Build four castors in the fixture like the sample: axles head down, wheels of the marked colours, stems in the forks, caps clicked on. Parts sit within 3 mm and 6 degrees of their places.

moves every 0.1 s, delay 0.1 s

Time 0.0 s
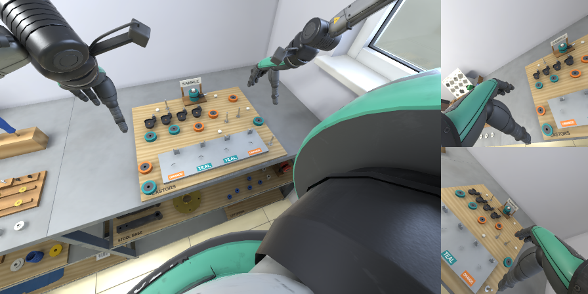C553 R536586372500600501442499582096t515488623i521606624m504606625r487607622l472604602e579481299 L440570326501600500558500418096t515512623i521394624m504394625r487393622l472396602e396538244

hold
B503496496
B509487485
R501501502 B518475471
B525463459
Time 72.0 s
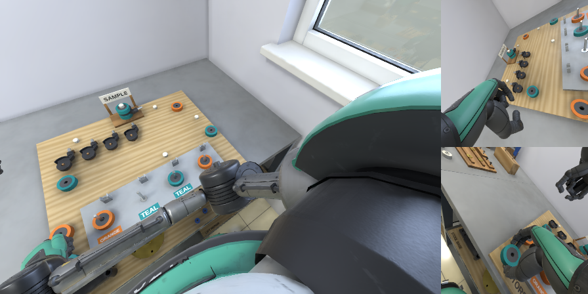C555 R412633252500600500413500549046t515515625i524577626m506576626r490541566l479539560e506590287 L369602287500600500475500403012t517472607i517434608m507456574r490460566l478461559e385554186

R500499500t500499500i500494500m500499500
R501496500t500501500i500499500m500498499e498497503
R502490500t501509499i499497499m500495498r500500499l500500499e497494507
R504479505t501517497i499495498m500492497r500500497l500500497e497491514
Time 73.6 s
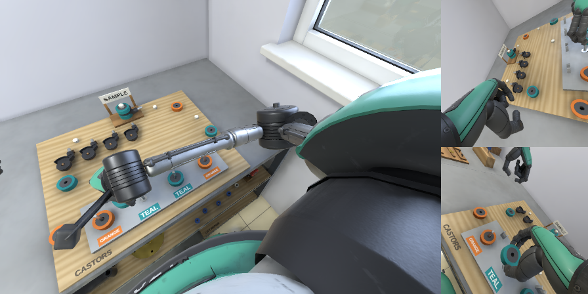C555 R443612290500600500413499549043t515516624i524574626m506574626r490541557l479540552e537578319 L369602287500600500475500403012t517472607i517434608m507456574r490460566l478461559e385554186

R510507511
R503505505
R500503502
hold
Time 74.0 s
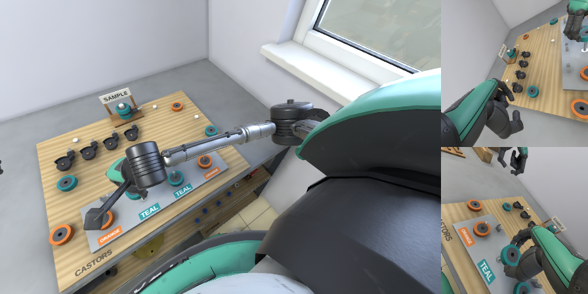C555 R447614294500600500413500549043t515516624i524574626m506574626r490542556l478541551e545576321 L369602287500600500475500403012t517472607i517434608m507456574r490460566l478461559e385554186

hold
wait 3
R500501500
R500502500
R500504500
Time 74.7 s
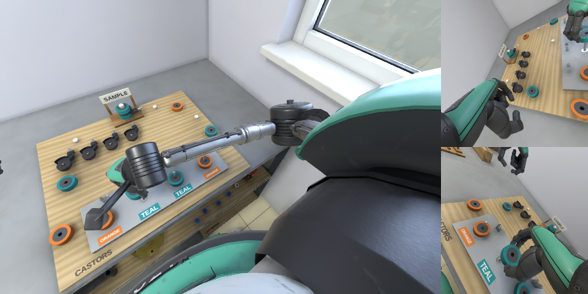C555 R447615294500600500413500549043t515516624i524574626m506574626r490542556l478541551e545576321 L369602287500600500475500403012t517472607i517434608m507456574r490460566l478461559e385554186

R500507500
R500512500
R500516500
R500520500
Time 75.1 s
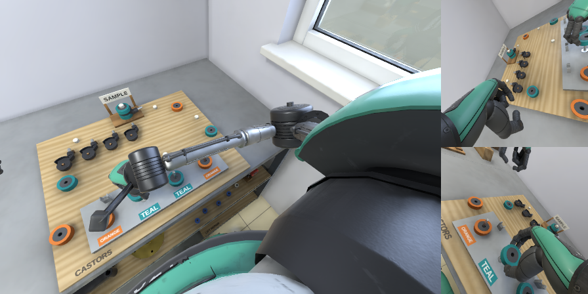C555 R447619294500600500413500549043t515516624i524574626m506574626r490542556l478541551e545577320 L369602287500600500475500403012t517472607i517434608m507456574r490460566l478461559e385554186

R501521500
R501519500t500518497r500501500l500501499
R500515500
R500510499
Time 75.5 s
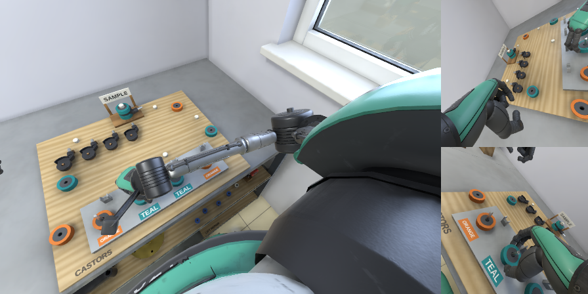C555 R447626294500600500413500549043t515516624i524574626m506574626r490542556l478542551e547580318 L369602287500600500475500403012t517472607i517434608m507456574r490460566l478461559e385554186

R500506500
hold
hold
hold
R500500500t500509499i500496499m500495499
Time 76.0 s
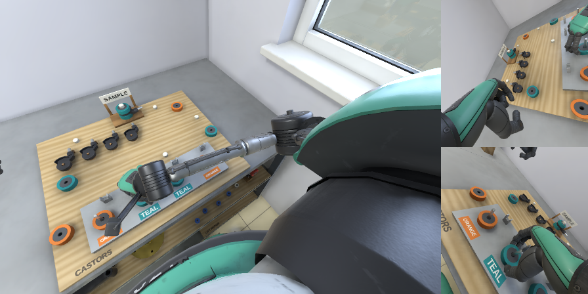C555 R447629294500600500413500549043t515516624i524574626m506574626r490543556l478542551e547581318 L369602287500600500475500403012t517472607i517434608m507456574r490460566l478461559e385554186

R500499500t499500500i500499500m500499500
R500496500t500499500i500501500m500501500
R500491501t500499500i500502500m500502500e498495505
R497478504t500499500i500503500m500503500
R493467508t500498500i500503500m500503500
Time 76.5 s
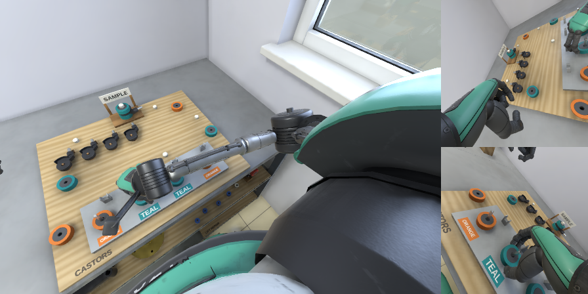C555 R447627295500600500413500549047t514514624i524576626m506576626r490543556l478542551e547580318 L369602287500600500475500403012t517472607i517434608m507456574r490460566l478461559e385554186

R485463517500501500500t500492500i500509500m500509500r500498503l500498503
R478467526499502500500t501494500r500497504l500499503
R471477534499503500500t501496500r500498506l500499503
R468488538500503500500l501498505e476488505
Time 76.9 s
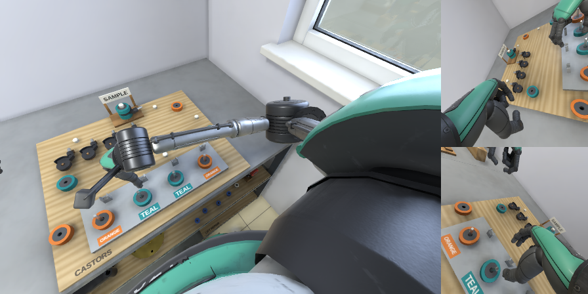C555 R439612303500600500414500550061t515508624i524584626m506584626r490540559l478541553e542575322 L369602287500600500475500403012t517472607i517434608m507456574r490460566l478461559e385554186

R466496539501503500500l501498505e476490503
R466501540501503500500t500501500r500500502e476492500
R467505540500503501500r500500502e475494498
R467507540500504501500r500500502l500500502e474494497
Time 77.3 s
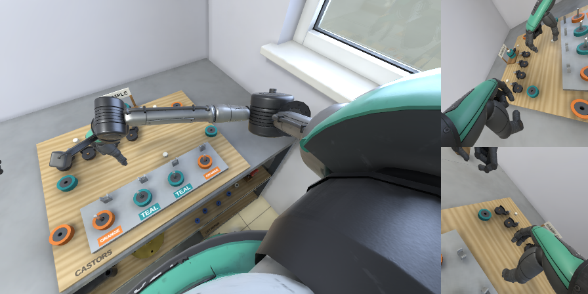C555 R425612320501600500416501554062t515508624i524585626m506585626r490540563l478539558e531571323 L369602287500600500475500403012t517472607i517434608m507456574r490460566l478461559e385554186

R467512539r500500502
R467515538501503501500r500500502
R471520535501503501500
R476524530501503501500
